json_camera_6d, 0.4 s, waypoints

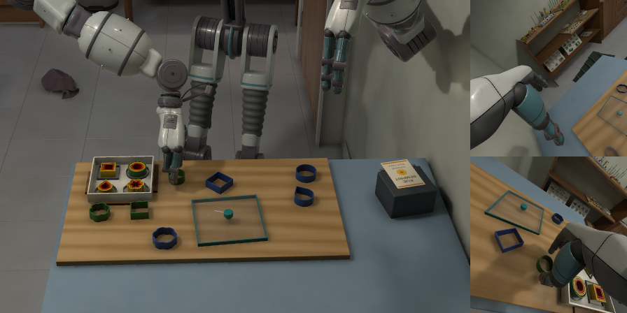R -157 36 2089, 0 82 58, -10 57 -81, 35, tips 21 20 153, 22 96 155, 8 54 93. L 212 -187 1637, -1 81 58, 27 -56 79, 119, tips 21 13 152, 30 -130 154, 6 -130 154. Base. Camera 2077, 1 -81 -58
{"right": {"position": [-0.157, 0.036, 2.089], "rotation": [0.995, 0.061, -0.081, -0.101, 0.573, -0.813], "gripper": 0.035, "thumb": [0.021, 0.020, 0.153], "index": [0.022, 0.096, 0.155], "middle": [0.008, 0.054, 0.093]}, "left": {"position": [0.212, -0.187, 1.637], "rotation": [-0.964, -0.162, 0.211, 0.265, -0.559, 0.786], "gripper": 0.119, "thumb": [0.021, 0.013, 0.152], "index": [0.030, -0.130, 0.154], "middle": [0.006, -0.130, 0.154]}, "base": [0.000, 0.000, 0.000]}

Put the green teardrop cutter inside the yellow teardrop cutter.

{"right": {"position": [-0.158, 0.041, 2.093], "rotation": [0.995, 0.061, -0.082, -0.102, 0.573, -0.813], "gripper": 0.033, "thumb": [0.021, 0.021, 0.153], "index": [0.022, 0.094, 0.155], "middle": [0.008, 0.054, 0.093]}, "left": {"position": [0.212, -0.187, 1.636], "rotation": [-0.964, -0.162, 0.211, 0.265, -0.558, 0.786], "gripper": 0.119, "thumb": [0.021, 0.013, 0.152], "index": [0.030, -0.130, 0.154], "middle": [0.006, -0.130, 0.154]}, "base": [0.000, 0.000, 0.000]}
